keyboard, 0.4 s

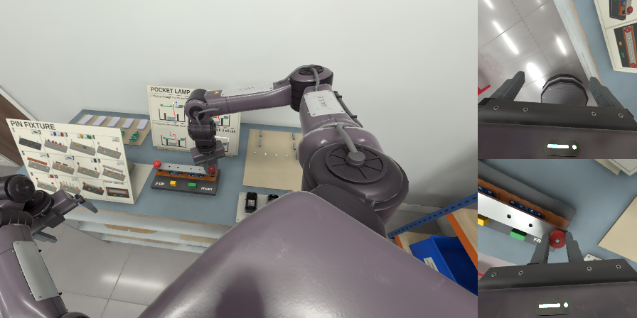R -107 587 412, 0 100 0, 92 0 39, 27. L -514 573 193, 0 100 0, 65 0 76, 110. Base. Head -49 52. Camera 679, 0 79 62, 100 0 0

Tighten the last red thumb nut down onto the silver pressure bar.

R> q1 z11
